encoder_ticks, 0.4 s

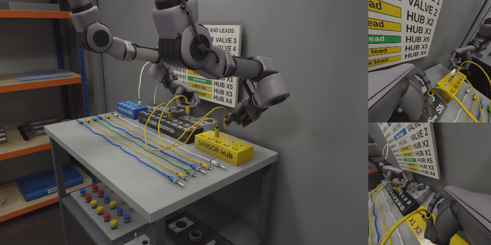R joints 13 0 67 52 -75 -23, 440 -94 990, -44 57 -69, 86 49 -15, 1, tips 13 34 108, 22 55 110, 5 45 63, -12 43 56, -28 40 51. L joints 14 2 66 55 -75 -24, 439 95 992, -45 -60 -66, -86 49 13, 2, tips 14 -34 108, 22 -56 110, 5 -45 63, -12 -43 56, -28 -40 51. Torso joints 766. Base. Camera -277 -724 1309, 61 72 -32, 76 -65 1
2201,2053,2807,2636,1199,1787,1,13,34,108,22,55,110,5,45,63,-12,43,56,-28,40,51,2205,2065,2793,2676,1197,1779,2,14,-34,108,22,-56,110,5,-45,63,-12,-43,56,-28,-40,51,766,0,0,2048

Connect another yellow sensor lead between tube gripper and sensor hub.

2223,2053,2730,2647,1237,1740,0,17,43,105,21,45,103,5,45,63,-12,43,56,-27,39,51,2231,2065,2709,2686,1233,1728,0,18,-44,104,21,-43,101,5,-45,62,-12,-43,55,-27,-39,52,766,0,0,2048
